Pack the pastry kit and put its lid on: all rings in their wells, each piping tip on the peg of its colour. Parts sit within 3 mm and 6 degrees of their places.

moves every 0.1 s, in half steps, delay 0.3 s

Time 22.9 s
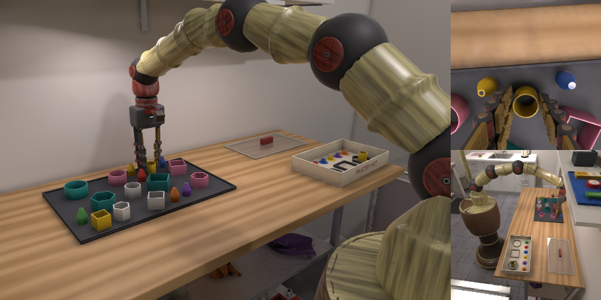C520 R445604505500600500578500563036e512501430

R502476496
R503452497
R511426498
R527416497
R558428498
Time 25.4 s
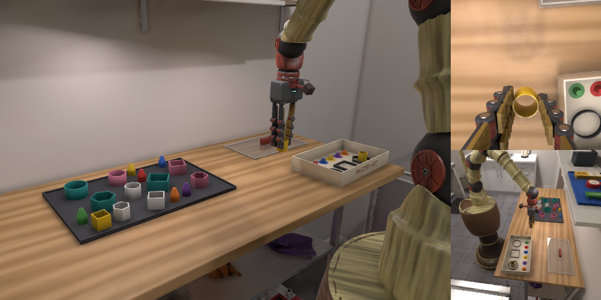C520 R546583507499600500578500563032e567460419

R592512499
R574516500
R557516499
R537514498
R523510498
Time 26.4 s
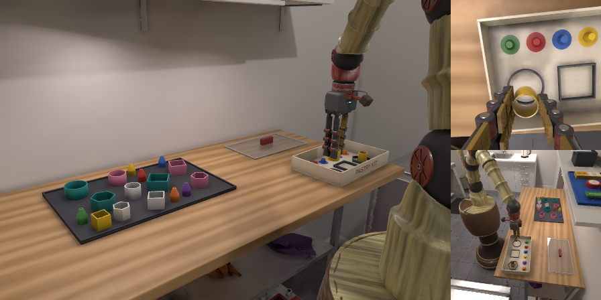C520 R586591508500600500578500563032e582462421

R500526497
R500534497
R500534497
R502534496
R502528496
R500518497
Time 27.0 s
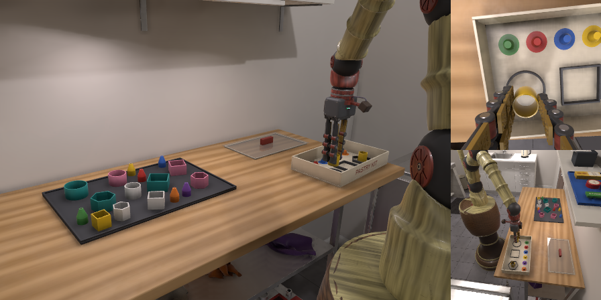C520 R586596508500600500578500563032e582464424

R500510497
hold
hold
R502498496500500500510
R502498496500500500506
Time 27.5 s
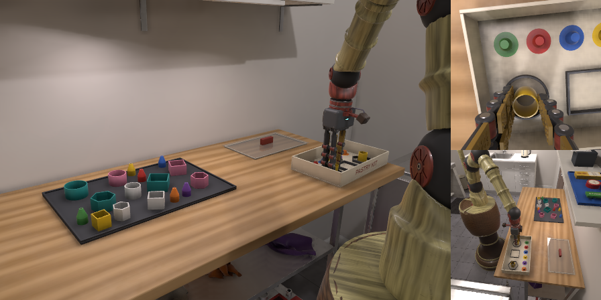C520 R586603508500600500578500563032e583467427

hold
hold
hold
hold
R500492497
R500476497
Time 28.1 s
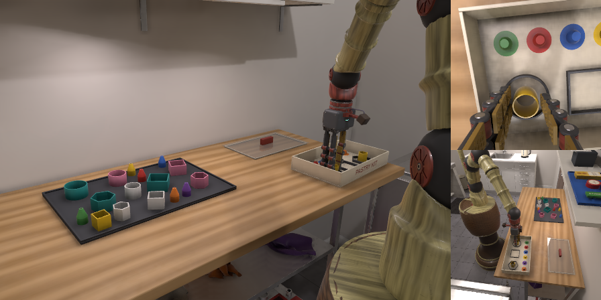C520 R586604508500600500578500563039e583468427

R497456497
R485438492501502501500
R466432488501506501510
R437446480500508500500
R409466473497508500500
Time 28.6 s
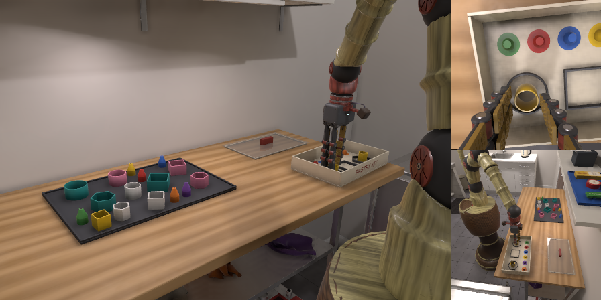C520 R586599508500600500578500563038e582465425

R399484468497508500500
R399490468500508500500
R398494467501508501500
R398494467500508503500
R399496466499510501500
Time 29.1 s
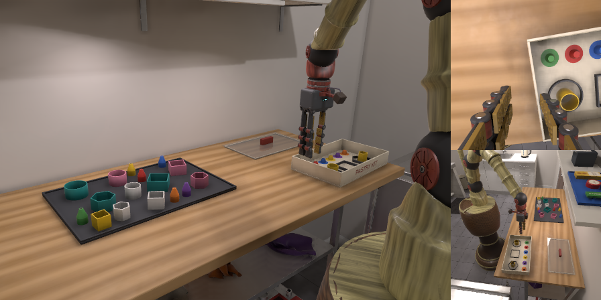C520 R567588503501600500582499557039e574458416

R398498467499510501500
R398498467500508503500
R399496468500508503500
R398496467500508503500
R398496467499508501500
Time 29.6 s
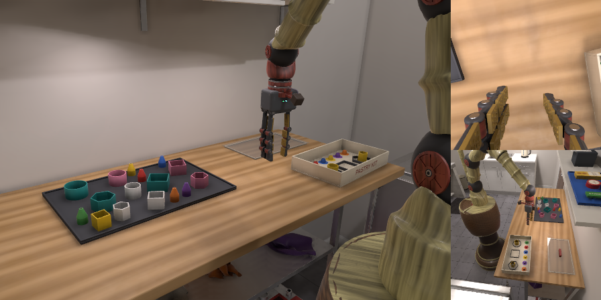C520 R536588493501600500587499549048e562457412

R398496467499510501500
R399496468500510503500
R399498468501508501500
R398496467501508501500
R398496467500508503500
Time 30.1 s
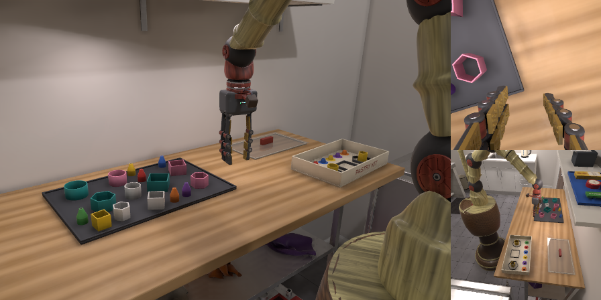C520 R507588484501600500591499542048e550458409

R398498467500508503500
R399500468500508503500
R399502468499508501500
R398504467499510501500
R399506468501510501500
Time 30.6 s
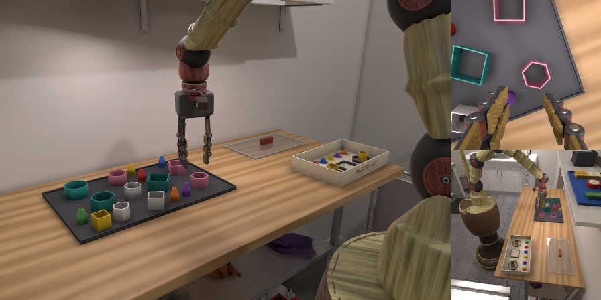C520 R479588476501600501594499534048e537461407

R409510470501508501500
R420514473500506503500
R436516478500506503500
R451514483
R469512488500502503500
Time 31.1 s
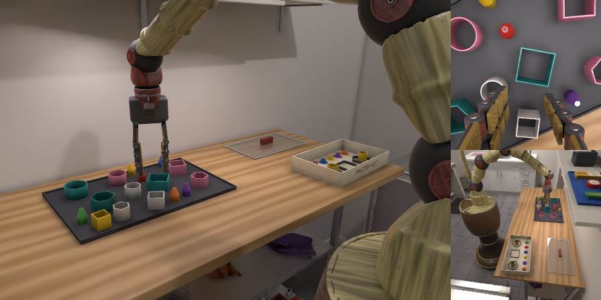C520 R452591468501600500596499526048e522469406

R482510492500502503500
R492504497
hold
hold
hold
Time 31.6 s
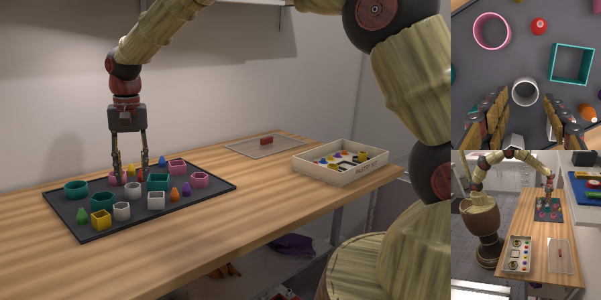C520 R441595464500600500597500523048e515475406

hold
hold
R504498499
hold
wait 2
R500506503
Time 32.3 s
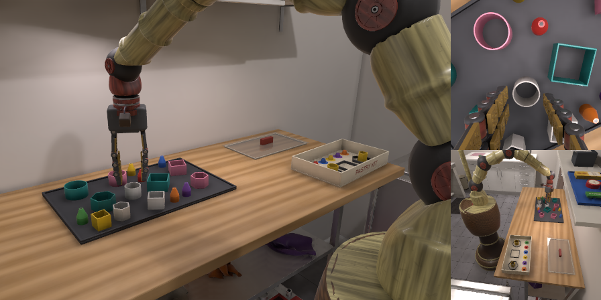C520 R441595464500600500597500523048e514475406

R498516504
R499524501
R500526500
R503520497
R503514497500500500483
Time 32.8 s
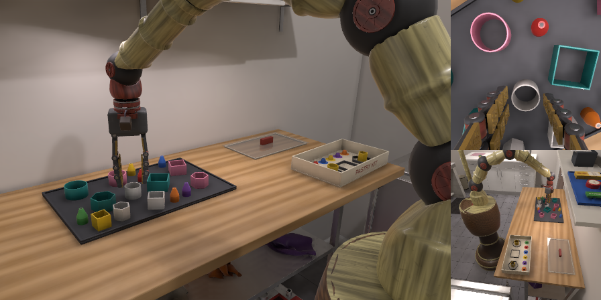C520 R441598465500600500597500523048e514477407

R501506499
R501502499
R501498499
hold
hold
